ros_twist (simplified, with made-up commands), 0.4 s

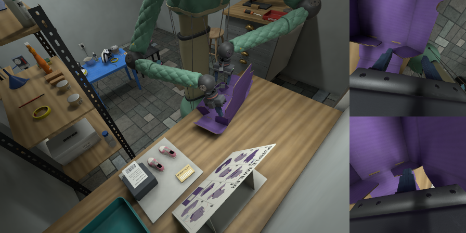R 706 -290 83, 39 22 -90, 78 44 44, 0. L 490 -135 102, 4 -6 -100, -87 -49 0, 72. Base. Camera 1234 -705 860, -63 18 -76, 41 90 -13

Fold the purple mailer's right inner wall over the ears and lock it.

right_twist: {linear: {x: 0.000, y: -0.001, z: -0.001}, angular: {x: 0.00, y: 0.00, z: 0.00}}
right_gripper: {position: 0.000}
left_twist: {linear: {x: 0.086, y: 0.050, z: -0.013}, angular: {x: 0.00, y: 0.00, z: 0.00}}
left_gripper: {position: 0.072}
cmd_vel: {linear: {x: 0.000, y: 0.000}, angular: {z: 0.000}}
